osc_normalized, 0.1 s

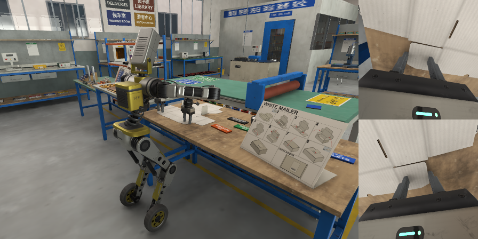R 313 -165 17, 0 6 -100, -8 -100 -6, 50. L 341 194 18, -1 -6 -100, -8 -100 6, 51. Base. Camera -740 -1174 576, 65 68 -35, 72 -70 -1

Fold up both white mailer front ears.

[0.000, 0.009, 0.033, 0.000, 0.000, 0.000, 0.12, 0.001, -0.011, 0.033, 0.000, 0.000, 0.000, 0.10, 0.000, 0.000, 0.000]
